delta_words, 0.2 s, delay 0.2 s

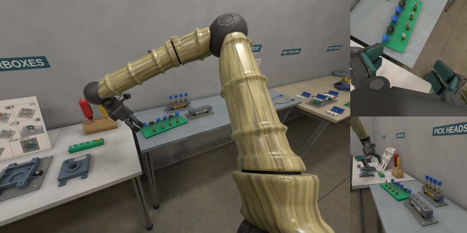R -205 393 546, 38 84 38, 61 7 -79, 112. Camera 1424, 0 55 84, 100 0 0

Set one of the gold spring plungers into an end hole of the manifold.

R right 7 down 17 away 31 tipnear 8 cw 5 tipleft 10 open 1
